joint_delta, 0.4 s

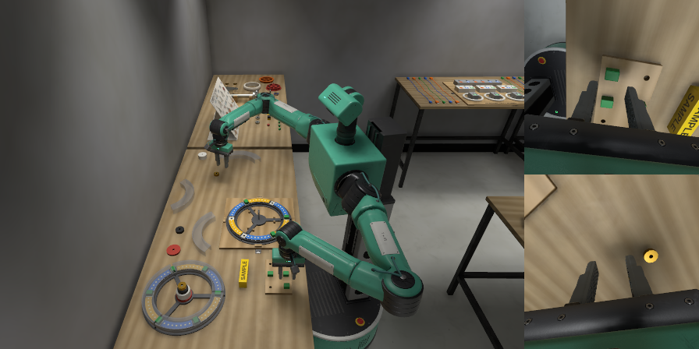R joints 96 63 -93 110 -87 91 -8, 538 -338 127, 0 0 -100, 82 -57 0, 37. L joints 115 84 -120 139 -92 84 -46, 359 356 77, 0 -1 -100, 98 -19 0, 37. Torso joints 596. Base. Camera 577 1145 1104, -13 -80 -58, -99 17 -1

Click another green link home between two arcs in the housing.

L491504495499484498498500 B500500500
